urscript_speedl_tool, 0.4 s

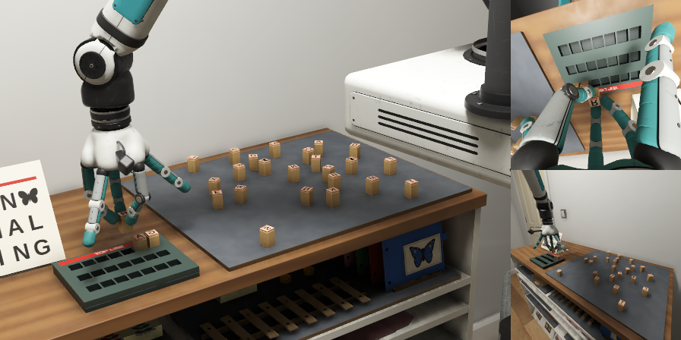R -231 509 1137, 1 100 0, -82 1 57, 16, tips 0 -15 147, 106 -34 135, 9 12 147, -11 15 147, -111 -36 131. Base. Camera 1444, -2 36 93, 100 4 0

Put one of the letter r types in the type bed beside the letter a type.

speedl(in_tool([0.002, 0.000, 0.015, 0.00, 0.00, 0.00]), a=5)
rq_move(234)
set_thumb([0.000, 0.000, 0.000])
set_index([0.000, 0.000, 0.000])
set_middle([0.000, 0.000, 0.000])
set_ring([0.000, 0.000, 0.000])
set_little([0.000, 0.000, 0.000])
set_base([0.000, 0.000, 0.000])
